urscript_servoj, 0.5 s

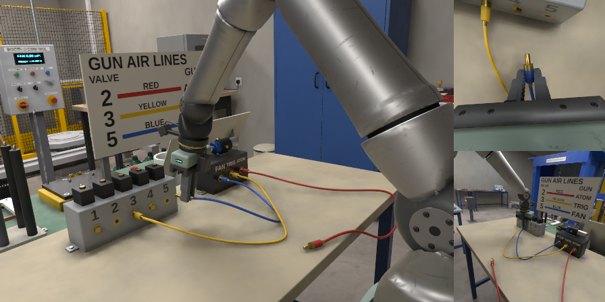R joints 6 33 -6 101 15 37 -39, 593 -88 88, 18 6 -98, 29 -96 -1, 14. Torso joints 531. Camera -15 423 411, 65 -71 -26, -74 -67 -4
servoj([0.1105, 0.5738, -0.1132, 1.7690, 0.2633, 0.6490, -0.6888])
rq_move(223)
set_torso([0.531])

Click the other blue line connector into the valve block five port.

servoj([0.0055, 0.7271, -0.2377, 1.6183, 0.3184, 0.6427, -0.4053])
rq_move(255)
